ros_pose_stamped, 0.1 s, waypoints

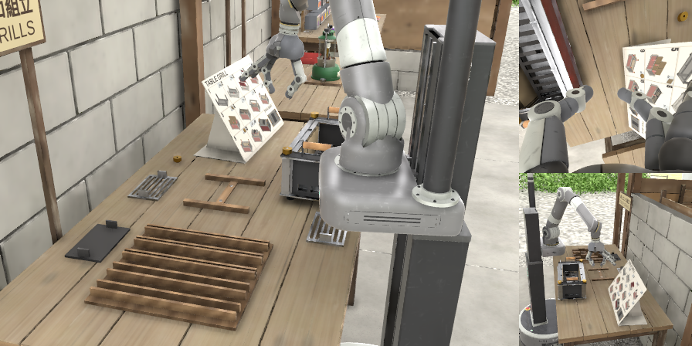R 287 -517 253, 11 0 -99, 89 -45 10, 40, tips 0 -33 176, 30 124 157, 0 30 178, -30 124 157. Base. Camera 201 1158 724, 8 -91 -41, -100 -9 1
pose: {position: {x: 0.2874, y: -0.5170, z: 0.2527}, orientation: {x: 0.850, y: 0.524, z: 0.048, w: 0.030}}
gripper: {position: 0.0396}
thumb: {thumb_x: 0.0000, thumb_y: -0.0325, thumb_z: 0.1760}
index: {index_x: 0.0303, index_y: 0.1242, index_z: 0.1575}
middle: {middle_x: 0.0000, middle_y: 0.0304, middle_z: 0.1781}
ring: {ring_x: -0.0303, ring_y: 0.1244, ring_z: 0.1567}
base: {forward: 0.0000, left: 0.0000, turn_left: 0.000}

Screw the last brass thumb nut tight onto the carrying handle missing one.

pose: {position: {x: 0.3487, y: -0.5072, z: 0.2470}, orientation: {x: 0.985, y: 0.157, z: 0.052, w: 0.041}}
gripper: {position: 0.0393}
index: {index_x: 0.0303, index_y: 0.1245, index_z: 0.1572}
middle: {middle_x: 0.0000, middle_y: 0.0302, middle_z: 0.1780}
ring: {ring_x: -0.0303, ring_y: 0.1240, ring_z: 0.1571}
